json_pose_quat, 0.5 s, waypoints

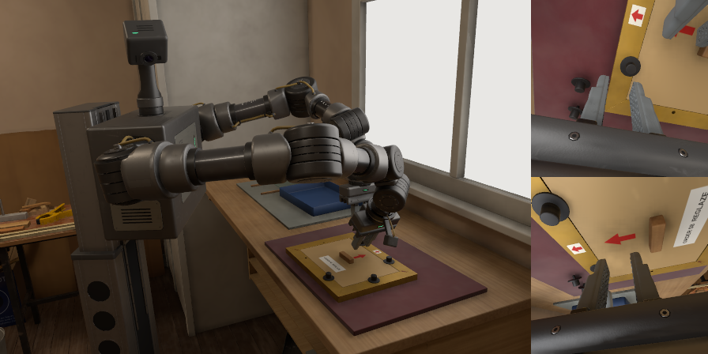R 576 -33 66, -24 49 -84, -90 -44 0, 26. L 591 58 76, 4 -8 -100, -90 -43 0, 26. Base. Camera 414 -1068 556, -7 96 -28, 100 6 -5
{"right": {"position": [0.576, -0.033, 0.066], "rotation": [0.152, -0.812, 0.508, 0.243], "gripper": 0.026}, "left": {"position": [0.591, 0.058, 0.076], "rotation": [0.025, 0.846, -0.532, 0.037], "gripper": 0.026}, "base": [0.000, 0.000, 0.000]}

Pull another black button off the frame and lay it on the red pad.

{"right": {"position": [0.603, -0.020, 0.048], "rotation": [0.153, -0.812, 0.510, 0.240]}, "left": {"position": [0.589, 0.038, 0.052], "rotation": [0.000, 0.846, -0.532, -0.001]}}
